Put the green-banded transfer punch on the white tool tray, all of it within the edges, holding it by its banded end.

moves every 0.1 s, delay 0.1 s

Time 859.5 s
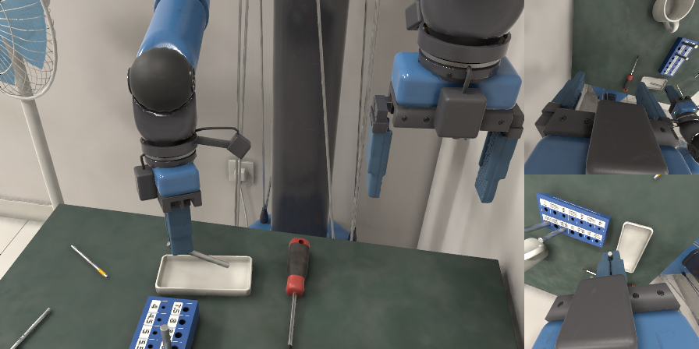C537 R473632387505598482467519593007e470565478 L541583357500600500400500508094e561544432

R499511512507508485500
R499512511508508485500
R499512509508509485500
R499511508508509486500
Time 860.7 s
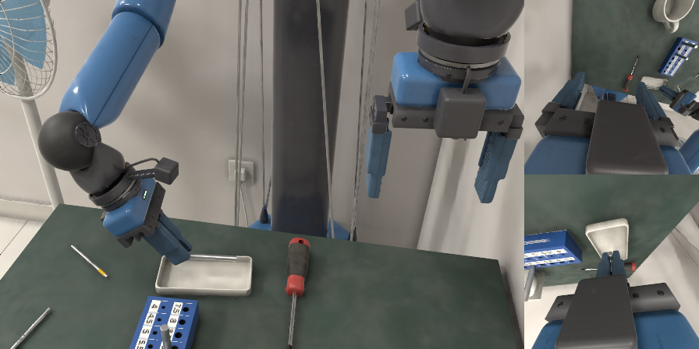C537 R472644396553584498503500600007e461562468 L541583357500600500400500508094e561544432

R500510500
R500519500
R500518499
R500513499
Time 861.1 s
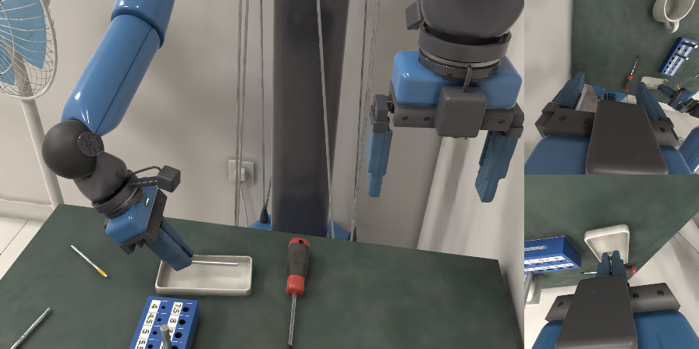C537 R472649396554584498503500600007e459560464 L541583357500600500400500508094e561544432

R500508500
R500504500
hold
hold
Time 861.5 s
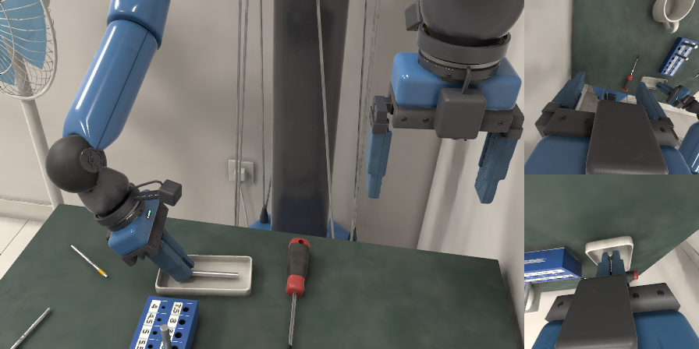C537 R472653396553585498503500600007e459559461 L541583357500600500400500508094e561544432

hold
hold
R500500500501500500515
hold
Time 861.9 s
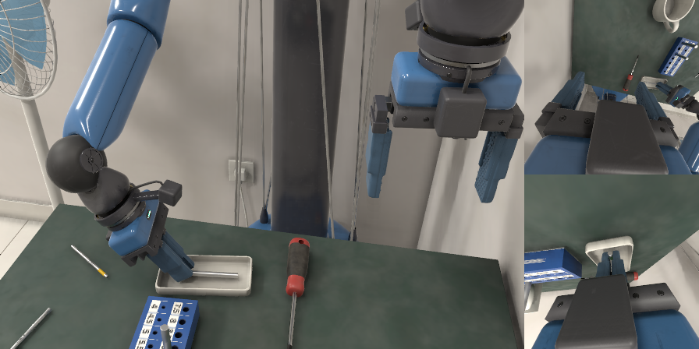C537 R472653396553585498503500600007e459559461 L541583357500600500400500508094e561544432

hold
hold
hold
hold
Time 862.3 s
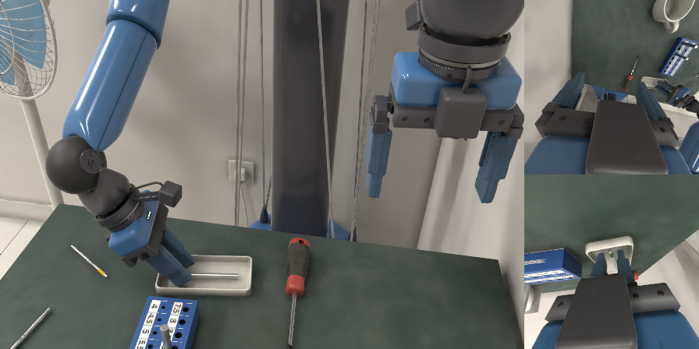C537 R472653396553585499503500600022e459558461 L541583357500600500400500508094e561544432

R500495500
R500485500
R498473501500500500518
R495462502
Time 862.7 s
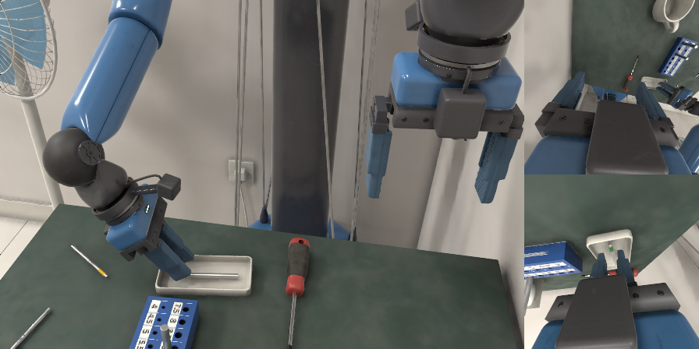C537 R472648396553585499503500600022e459560463 L541583357500600500400500508094e561544432

R491456502500500500538
R486456501
R487467501500500499500
R494485500
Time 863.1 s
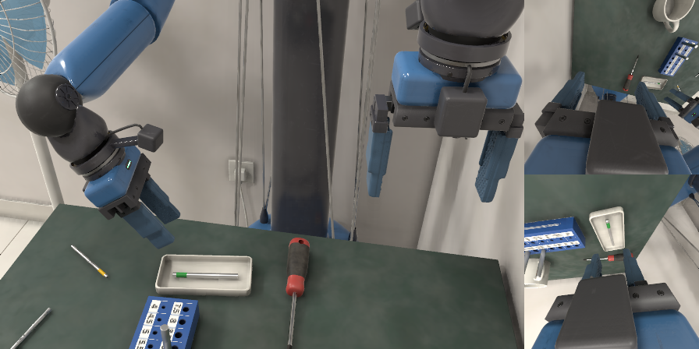C537 R467630396553585498504501600049e461563471 L541583357500600500400500508094e561544432

R499497500
R500499500
hold
hold
hold
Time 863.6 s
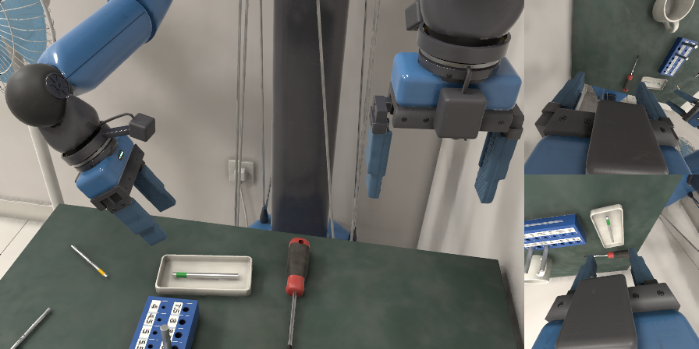C537 R466628396554584498503500600060e460563472 L541583357500600500400500508094e561544432

hold
hold
hold
hold
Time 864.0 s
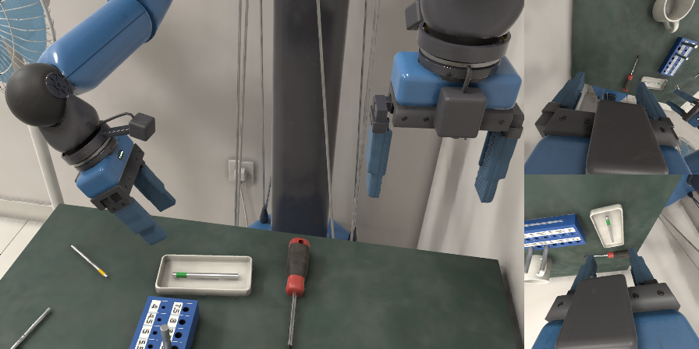C537 R466628396554584498503500600060e460563472 L541583357500600500400500508094e561544432

hold
hold
hold
hold
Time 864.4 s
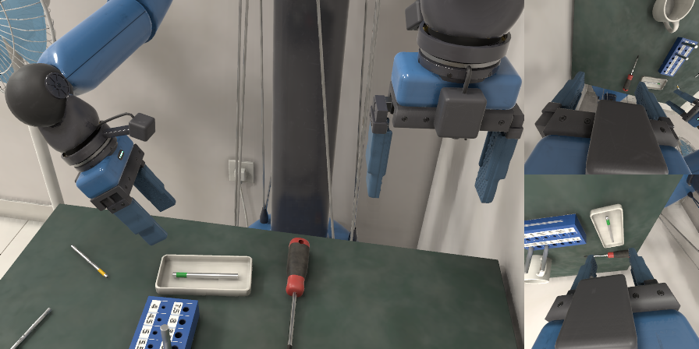C537 R466628396554584498503500600060e460563472 L541583357500600500400500508094e561544432

done
